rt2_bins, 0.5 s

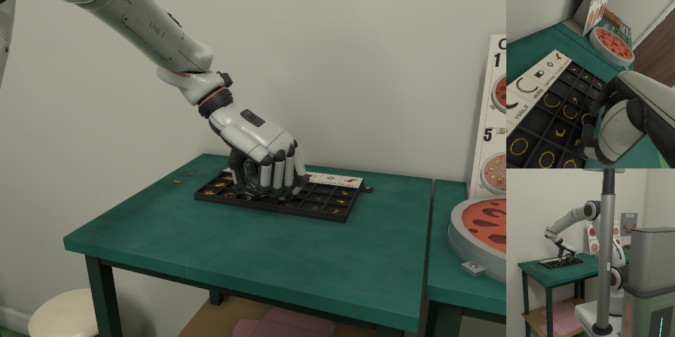R 645 52 864, 7 0 -100, 17 -98 1, 11, tips 24 43 155, 25 88 157, 9 63 97, -14 58 86, -31 57 78. Base. Camera 16 -345 1198, 78 53 -34, 56 -83 -2

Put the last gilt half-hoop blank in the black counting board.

0 128 128 129 128 128 128 222 128 126 128 127 132 128 128 127 133 128 128 131 128 126 131 128 128 128
